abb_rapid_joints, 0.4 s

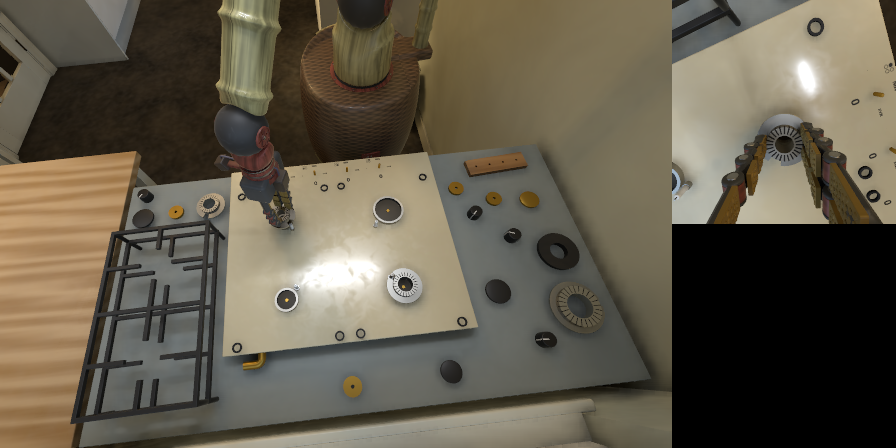R joints 37 5 38 100 0 36 -102, 423 -289 109, 0 0 -100, -91 42 0, 40. Torso joints 268. Base. Camera 781 -193 747, -42 5 -91, 18 98 -4
MoveAbsJ [36.5,5.1,38.4,100.0,0.2,36.3,-102.1], vmax, fine, tool0;
g_MoveTo 39.6;
Set_torso [268.3];
Set_base [0.0,0.0,0.0];

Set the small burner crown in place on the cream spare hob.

MoveAbsJ [36.5,5.6,38.6,99.8,0.3,35.7,-102.1], vmax, fine, tool0;
g_MoveTo 30.1;
Set_base [0.1,0.0,0.0];
